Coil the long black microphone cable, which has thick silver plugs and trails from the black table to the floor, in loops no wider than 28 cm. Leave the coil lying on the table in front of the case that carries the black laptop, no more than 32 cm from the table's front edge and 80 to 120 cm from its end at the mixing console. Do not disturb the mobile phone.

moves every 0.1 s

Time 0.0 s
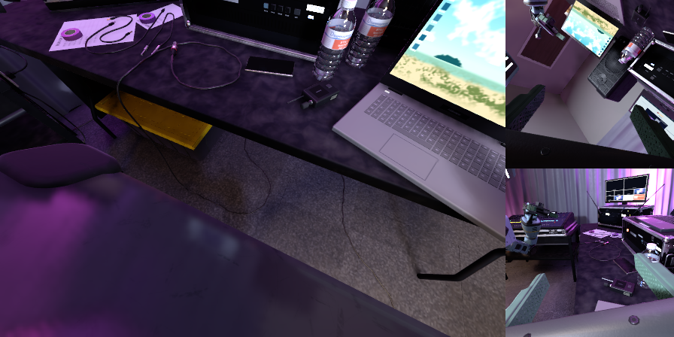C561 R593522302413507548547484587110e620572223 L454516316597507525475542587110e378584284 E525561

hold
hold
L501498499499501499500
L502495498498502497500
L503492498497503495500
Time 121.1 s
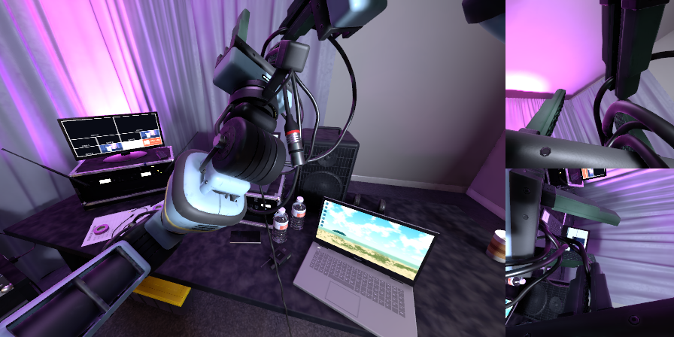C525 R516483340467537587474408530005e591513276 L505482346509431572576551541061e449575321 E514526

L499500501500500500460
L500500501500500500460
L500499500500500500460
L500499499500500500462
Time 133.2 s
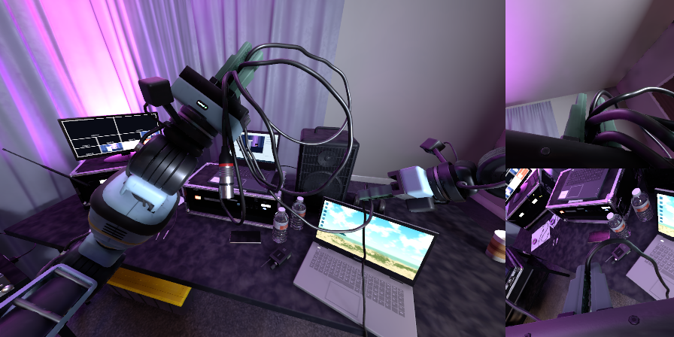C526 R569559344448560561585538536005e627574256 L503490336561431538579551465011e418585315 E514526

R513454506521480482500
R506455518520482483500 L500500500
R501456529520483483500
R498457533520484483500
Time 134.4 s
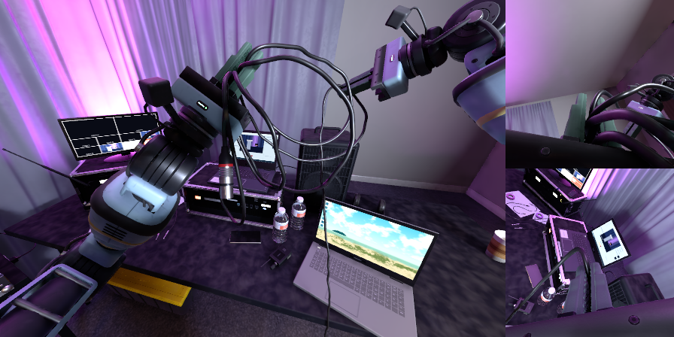C526 R557504379444543571529430565005e598534282 L503490336561431538579551465011e418585315 E514526

R469463517520491483500
R473464502518493483500
R478465485514495483500 L501499500500499501500
R482466472511496483500 L502497503500492501500
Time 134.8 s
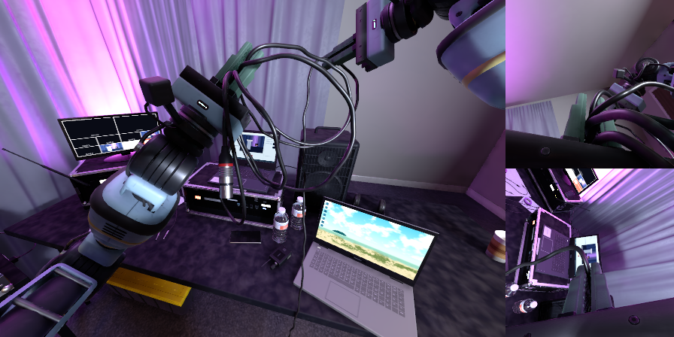C526 R545488377448540575502412548005e587521282 L504490337561431539579551467011e418585315 E514526

R483467465510497483500 L503495507500484500500
R484469462509497482500 L503494508500480499500
R486471462508498483500 L502493509500480499500
R494483467505499490500 L501493509500480500500
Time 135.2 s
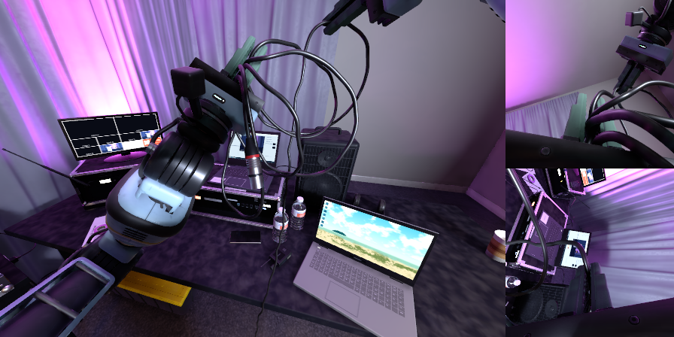C526 R539475361456542579477409535005e589513278 L504487340547430554586551491011e427584318 E514526

R503497471 L501494509499480500500
R508504474e520511497 L503495509499480500500e525491506
R508503473 L503494508500480500500e525490505
R504501473 L501493508500480499500e526491504
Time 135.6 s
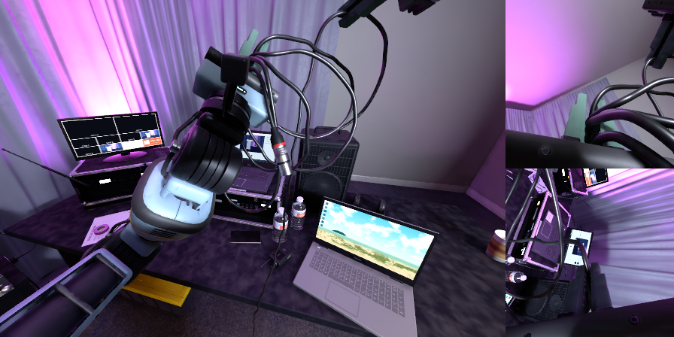C526 R541476349456542579477409535005e597516275 L505485344529431566584552516011e437580320 E514526

R502499471 L500494507500480499500e526491503
R502499471 L501494506500480500500e524490502
R502499474 L502495507500481500500e522490501
R501499484 L501496504500488500500
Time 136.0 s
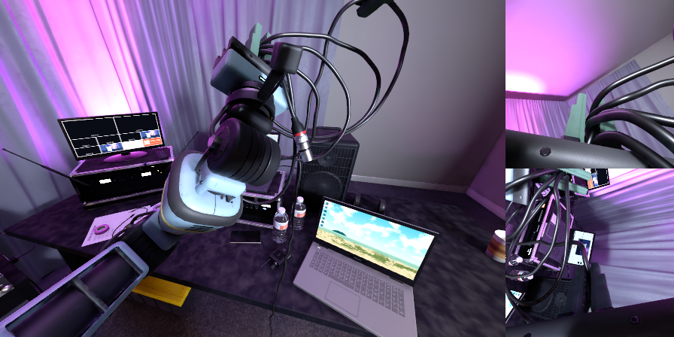C526 R542475337456542579477409535005e603516272 L506482347510431572576551539011e448576321 E514526

hold
hold
hold
hold
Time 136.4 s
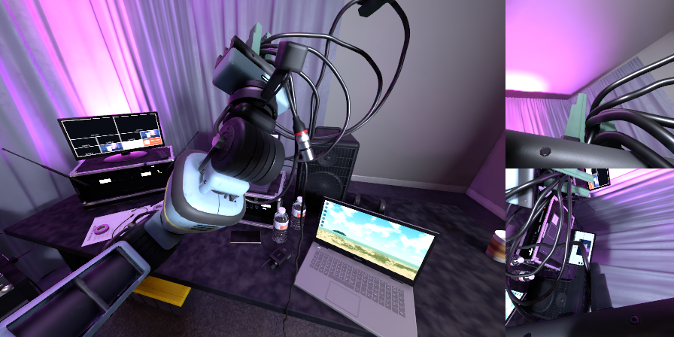C526 R542476337456542579477409535005e603516271 L505482347509431572576552540011e449575321 E514526

hold
hold
L500500501
hold
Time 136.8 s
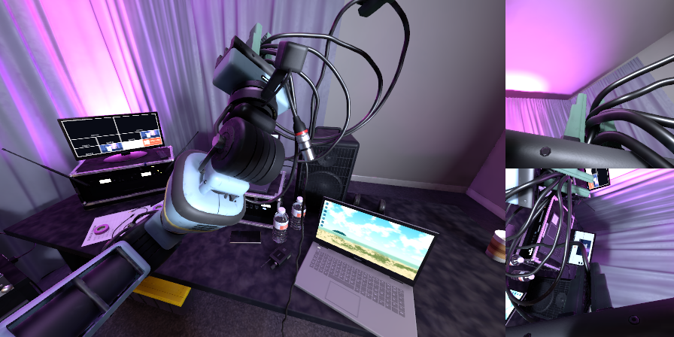C526 R542476337456542579477409535005e603516272 L506482347509431572576552540011e449575321 E514526

hold
hold
hold
L500499500
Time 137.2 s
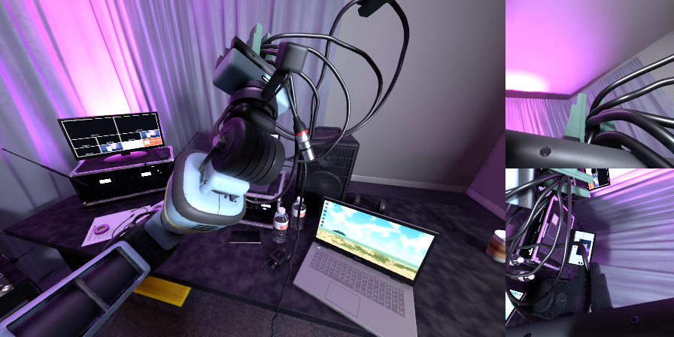C526 R542476337456542579477409535005e603516272 L506482347509431572576552540011e449575321 E514526

hold
hold
hold
hold
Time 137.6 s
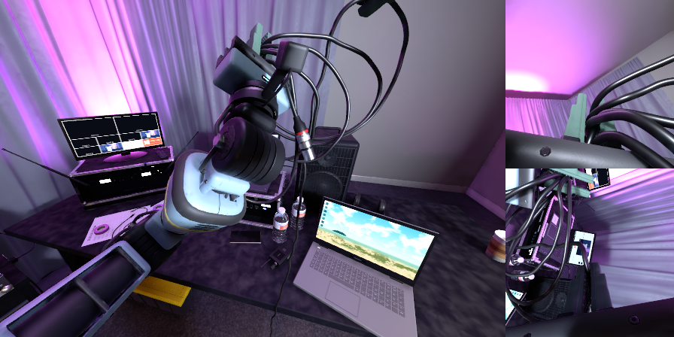C526 R542476337456542579477409535005e603516272 L506482347509431572576552540011e449575321 E514526

hold
hold
hold
hold
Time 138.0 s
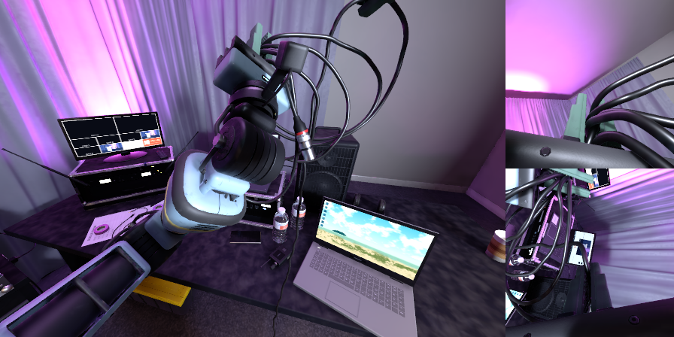C526 R542476337456542579477409535005e603516272 L506482347509431572576552540011e449575321 E514526

hold
hold
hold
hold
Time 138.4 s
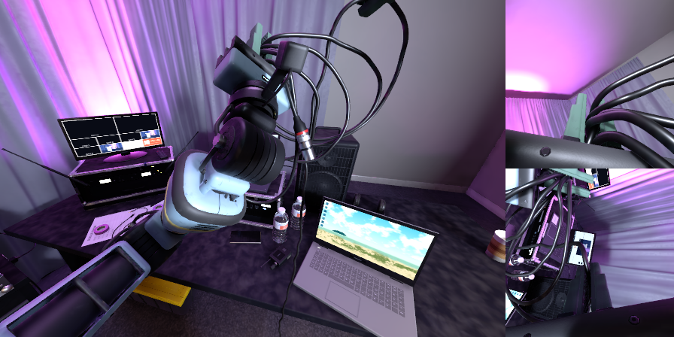C526 R542476337456542579477409535005e603516272 L506482347509431572576552540011e449575321 E514526

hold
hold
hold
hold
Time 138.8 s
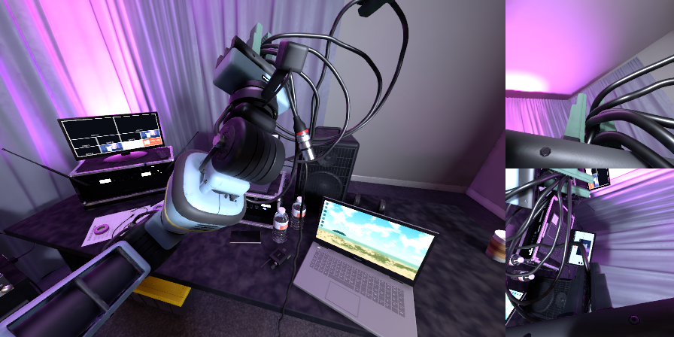C526 R542476337456542579477409535005e603516272 L506482347509431572576552540011e449575321 E514526

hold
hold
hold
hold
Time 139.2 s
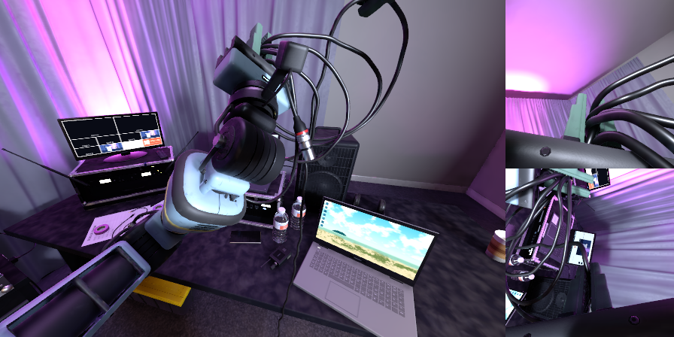C526 R542476337456542579477409535005e603516272 L506482347509431572576552540011e449575321 E514526

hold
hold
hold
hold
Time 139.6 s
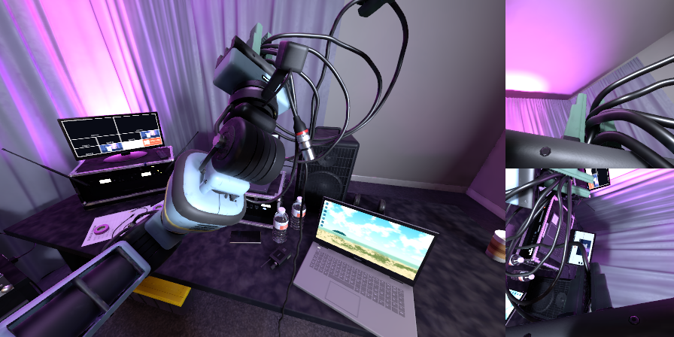C526 R542476337456542579477409535005e603516272 L506482347509431572576552540011e449575321 E514526

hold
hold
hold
R499512500
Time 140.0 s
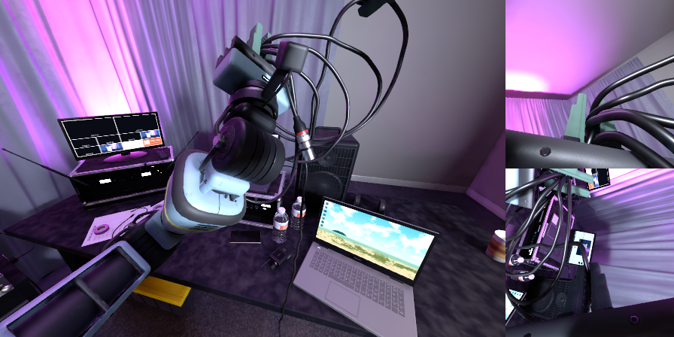C526 R542476337456542579477409535005e603516272 L506482347509431572576552540011e449575321 E514526

R498526501 L500500500500499500520
R499532502
R499531501
R498531500
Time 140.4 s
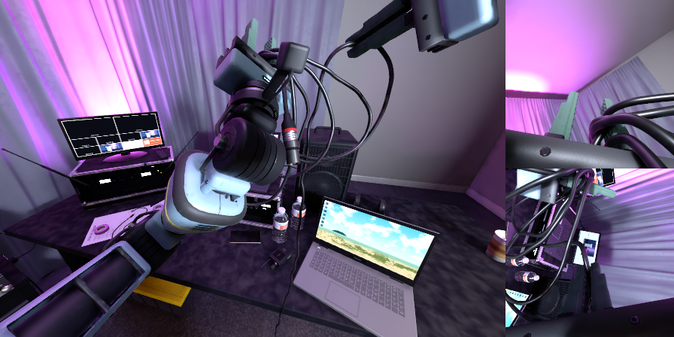C526 R541490337455542579477409535005e608525272 L506482347509431572576552540031e449575321 E514526

R498528500
R499517500
L500499500
R500500500
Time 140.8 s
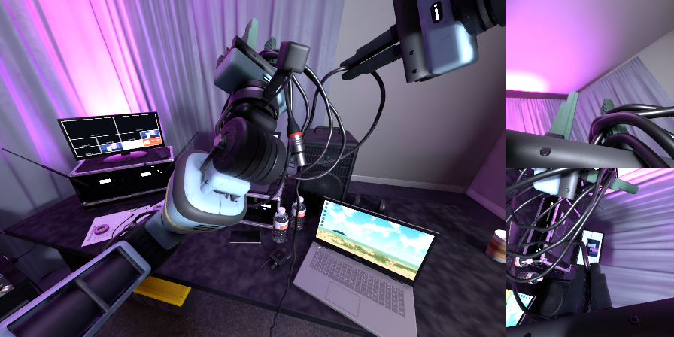C526 R541496338455542579477409535005e611531272 L506482347509431572576552540031e449575321 E514526

L499499500500500499469
L500500500
L500500500500500500500
hold
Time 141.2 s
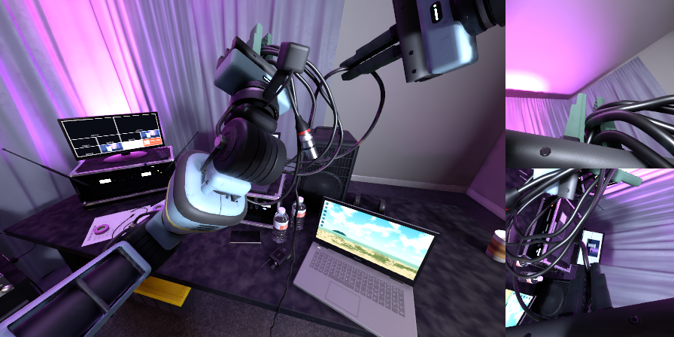C526 R541496338455542579477409535005e611531272 L506482347509431572576551540011e449575321 E514526

R499497501
R498482510
R496467519
R492462524
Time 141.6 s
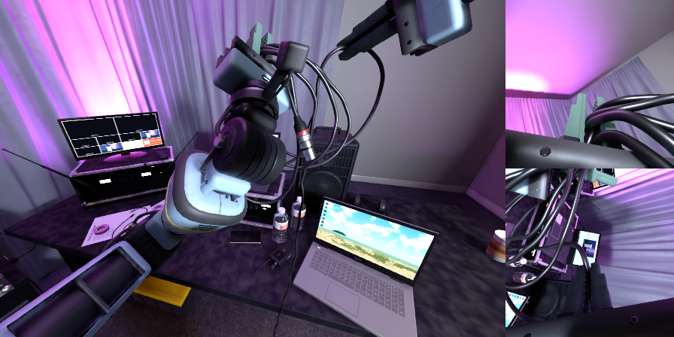C526 R539487344455543579476410536005e606525274 L506482347509431572576551540011e449575321 E514526

R488464526
R481470528
R473477529
R465484527
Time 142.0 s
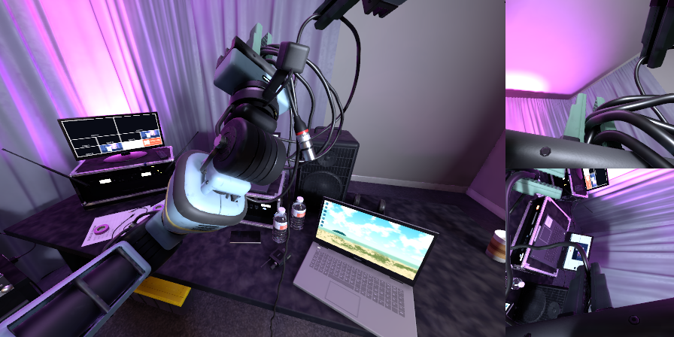C526 R530475356455543579476410536005e589513277 L506482347508431572576551540011e449575321 E514526

R460489523501500500500
R457493518
R459497514
R474498508
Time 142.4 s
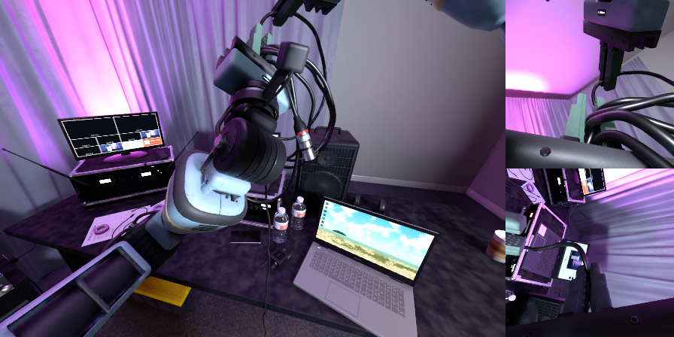C526 R513473363456543579476410535005e570506278 L506482347508431572576551540011e450575321 E514526

R491499502
hold
hold
hold
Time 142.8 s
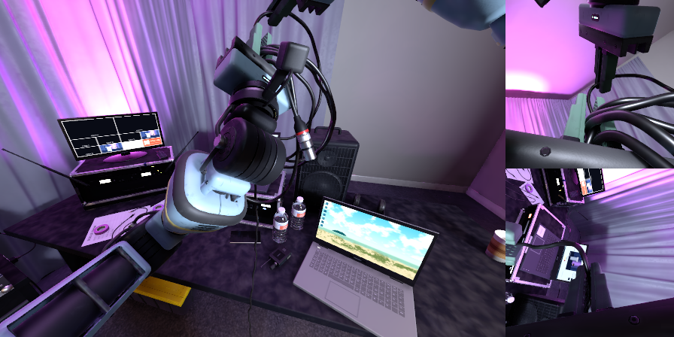C526 R512472364456542579476409535005e568506278 L506482347509431572576551540011e449575321 E514526

hold
R499500500
hold
hold
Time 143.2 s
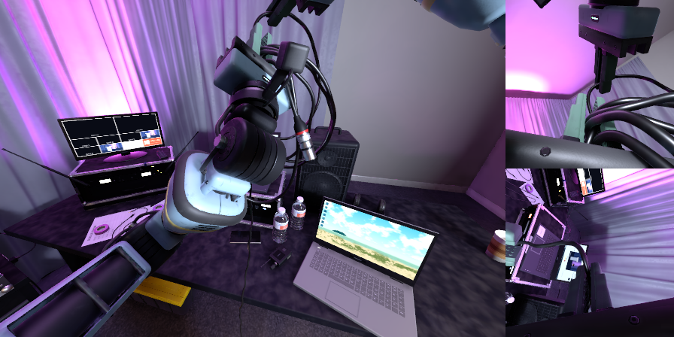C526 R512472364456542579476409535005e568506278 L506482347509431572576551540011e449575321 E514526

hold
hold
hold
hold
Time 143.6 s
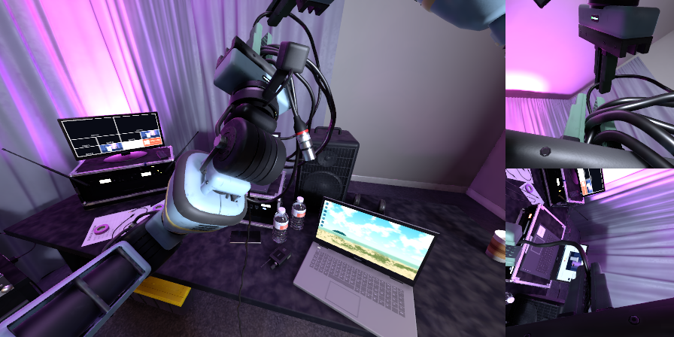C526 R512472364456542579476409535005e568506278 L506482347509431572576551540011e449575321 E514526

hold
hold
hold
hold
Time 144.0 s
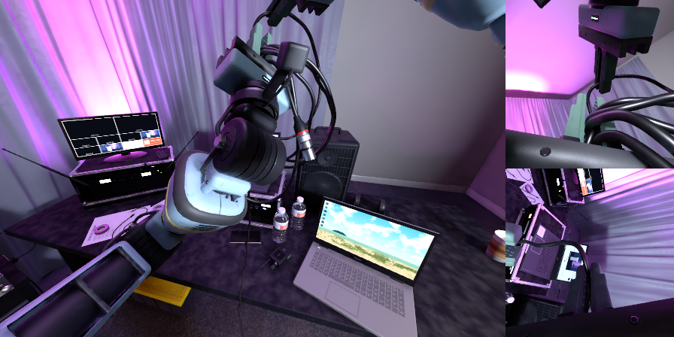C526 R512472364456542579476409535005e568506278 L506482347509431572576551540011e449575321 E514526

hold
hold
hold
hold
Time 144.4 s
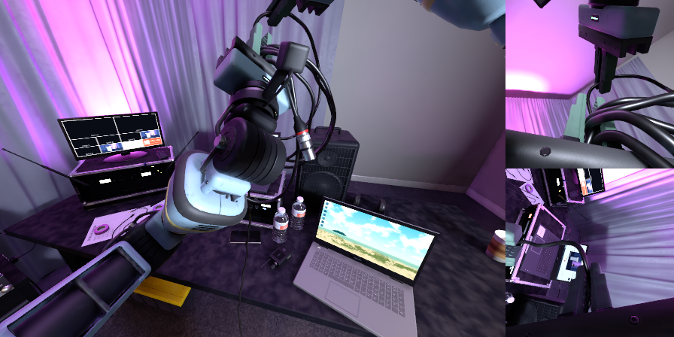C526 R512472364456542579476409535005e568506278 L506482347509431572576551540011e449575321 E514526

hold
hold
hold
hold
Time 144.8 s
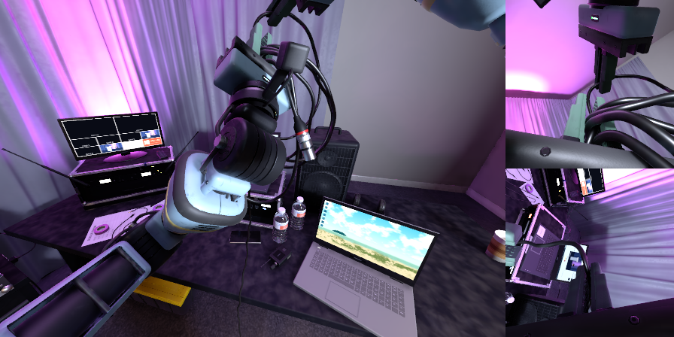C526 R512472364456542579476409535005e568506278 L506482347509431572576551540011e449575321 E514526

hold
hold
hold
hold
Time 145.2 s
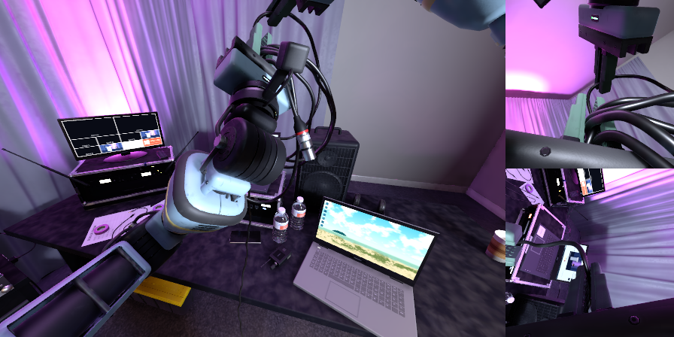C526 R512472364456542579476409535005e568506278 L506482347509431572576551540011e449575321 E514526

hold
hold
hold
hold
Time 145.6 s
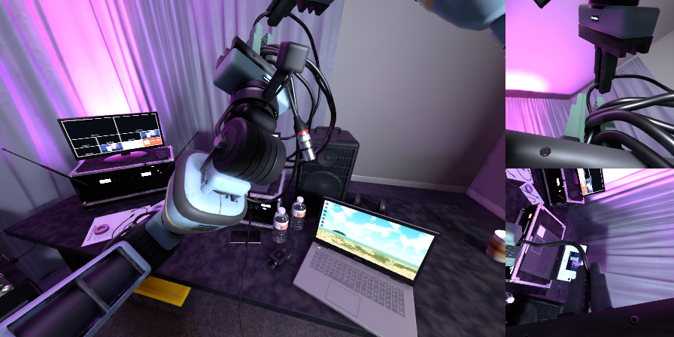C526 R512472364456542579476409535005e568506278 L506482347509431572576551540011e449575321 E514526

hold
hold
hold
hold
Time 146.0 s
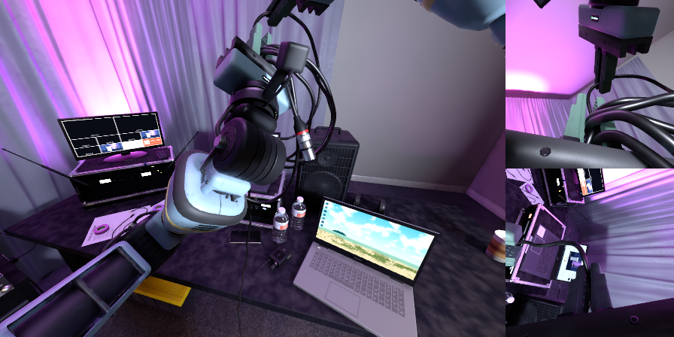C526 R512472364456542579476409535005e568506278 L506482347509431572576551540011e449575321 E514526

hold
R504499489
R508499479 L500499500500500500540
R508499481 L501499499500500500540
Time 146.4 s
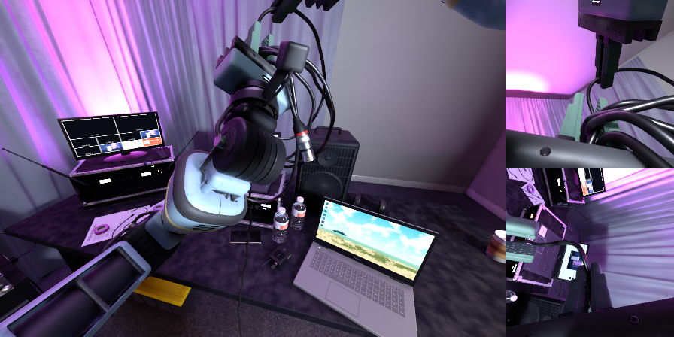C526 R514472358456542579476409535005e573507278 L506482347509431572576551540025e449575321 E514526

R502500487 L501499499500500500540
R497500481 L499500500500500500530
R496500471 L499500501
R497500465e515503497
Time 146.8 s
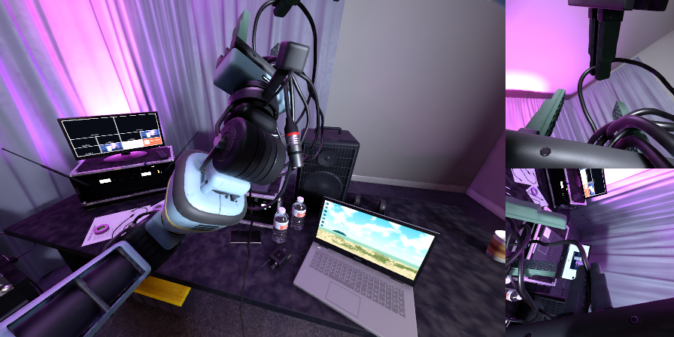C526 R513472348456542579476409535005e579507277 L506482347509431572576551540062e450575321 E514526

R499501466500501500500e513503498
R501510476501504498500
R504522487502506496500
R507526493503509495500
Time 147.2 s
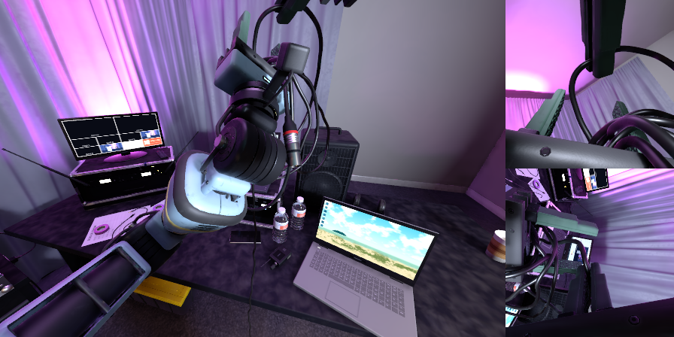C526 R514478339463541583475409534005e586510277 L506482347509431572576551540062e449575321 E514526

R509529497503510495500
R506519498502506497500
R502506499
hold
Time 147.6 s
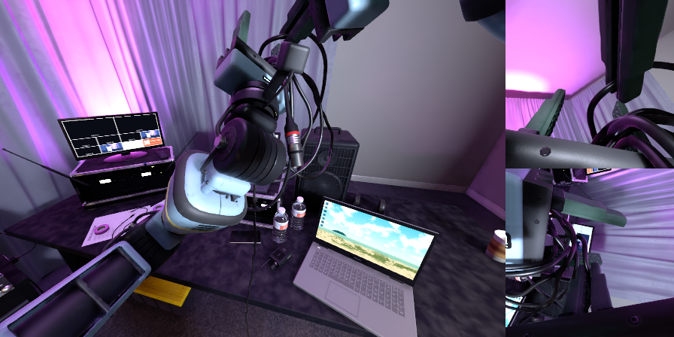C526 R516485338471540587475409534005e590512277 L506482347509431572576551540062e449575321 E514526

L499500500500500500460
L500500500500500500460
L500499500500500500460
L500499500500500500460
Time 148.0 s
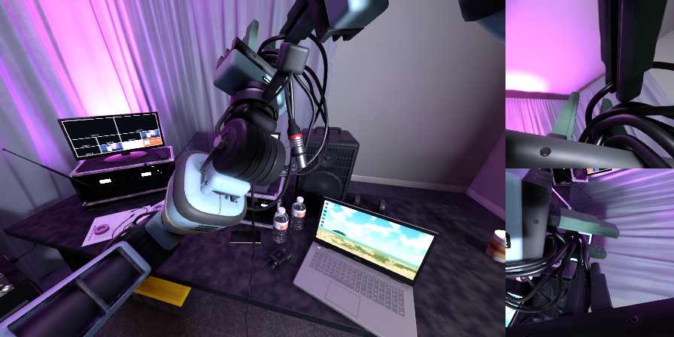C526 R516485339471540587475409534005e590512277 L506483347509431572576552540021e449575321 E514526

L500499500500500499472
hold
L500499500500500500500
hold
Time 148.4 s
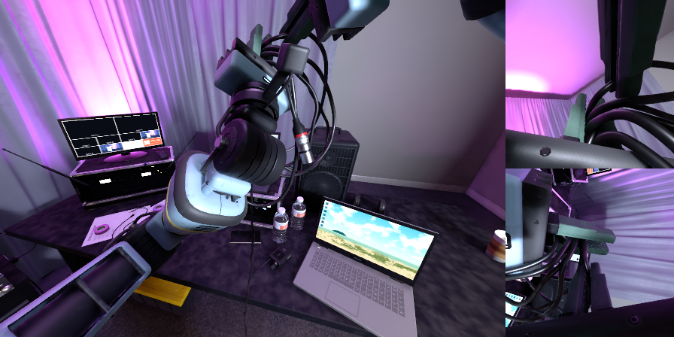C526 R516485338471540587475409534005e590512277 L506483347509431572576551540011e449576321 E514526

hold
hold
hold
hold
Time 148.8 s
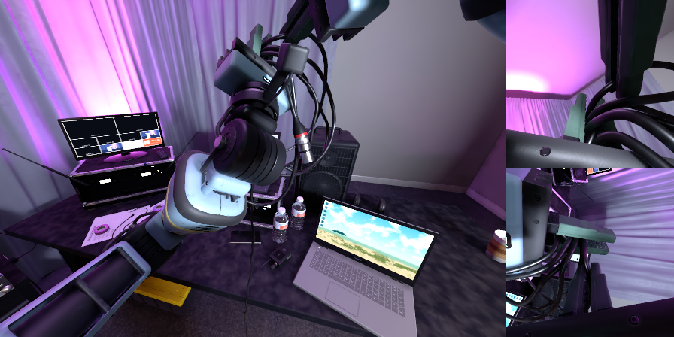C526 R516485338471540587475409534005e590512277 L506483347509431572576551540011e449576321 E514526

hold
hold
hold
hold
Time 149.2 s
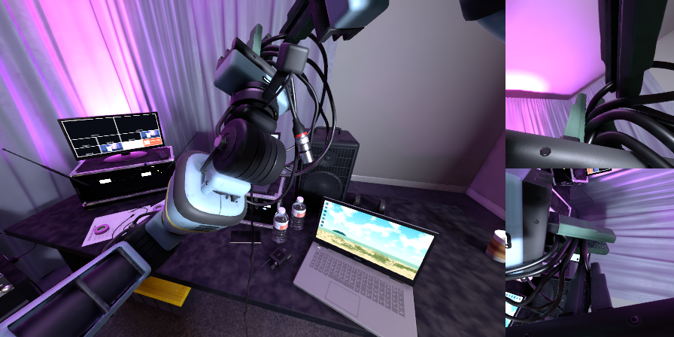C526 R516485338471540587475409534005e590512277 L506483347509431572576551540011e449576321 E514526

hold
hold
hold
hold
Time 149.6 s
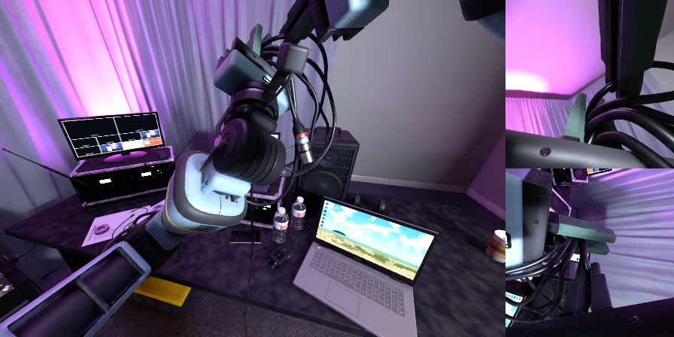C526 R516485338471540587475409534005e590512277 L506483347509431572576551540011e449576321 E514526

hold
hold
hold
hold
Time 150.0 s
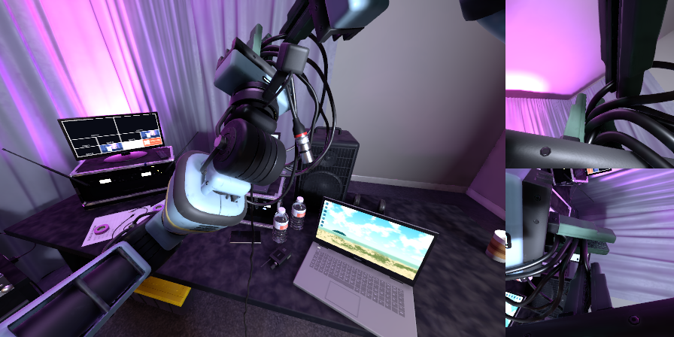C526 R516485338471540587475409534005e590512277 L506483347509431572576551540011e449576321 E514526

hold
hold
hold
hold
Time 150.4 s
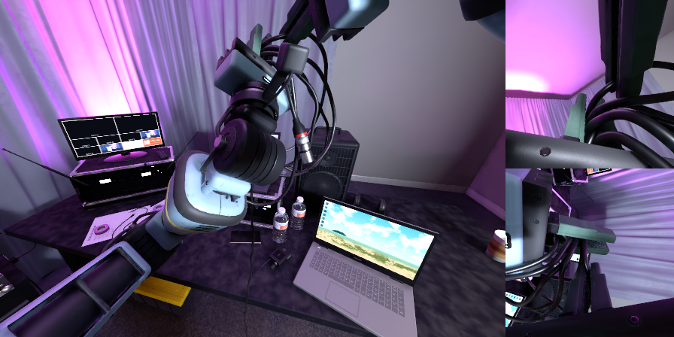C526 R516485338471540587475409534005e590512277 L506483347509431572576551540011e449576321 E514526

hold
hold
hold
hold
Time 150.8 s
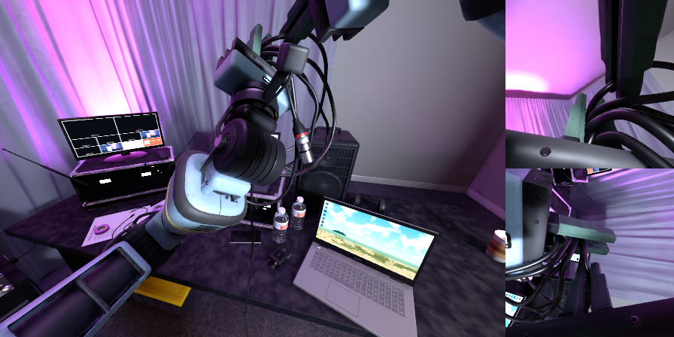C526 R516485338471540587475409534005e590512277 L506483347509431572576551540011e449576321 E514526

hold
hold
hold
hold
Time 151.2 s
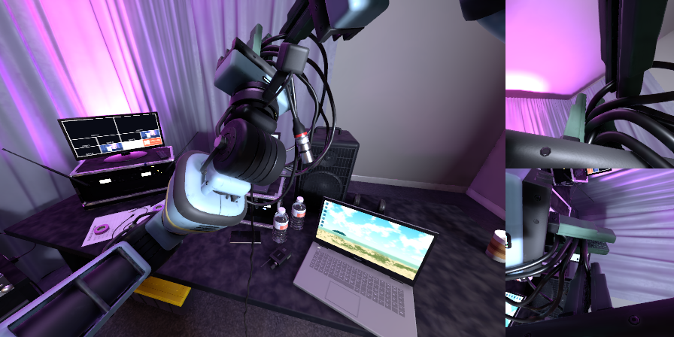C526 R516485338471540587475409534005e590512277 L506483347509431572576551540011e449576321 E514526

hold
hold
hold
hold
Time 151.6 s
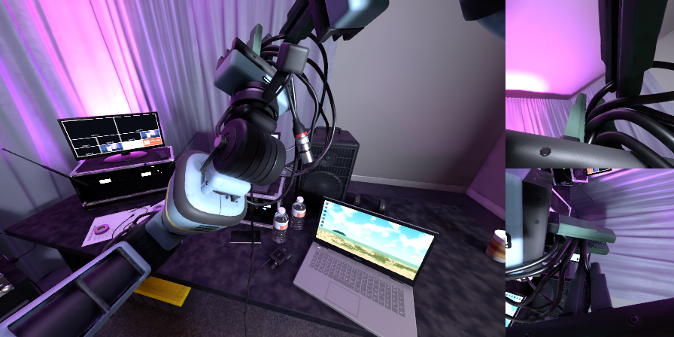C526 R516485338471540587475409534005e590512277 L506483347509431572576551540011e449576321 E514526

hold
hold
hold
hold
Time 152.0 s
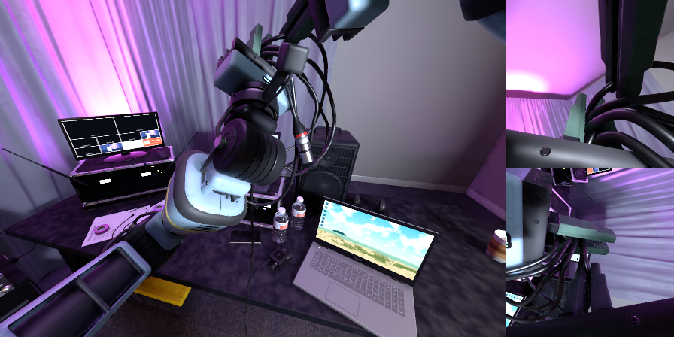C526 R516485338471540587475409534005e590512277 L506483347509431572576551540011e449576321 E514526

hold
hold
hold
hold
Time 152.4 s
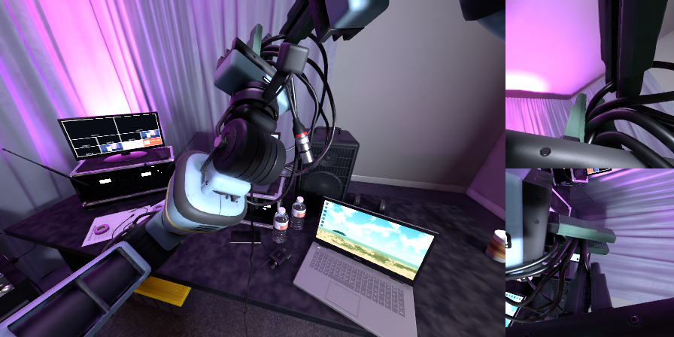C526 R516485338471540587475409534005e590512277 L506483347509431572576551540011e449576321 E514526

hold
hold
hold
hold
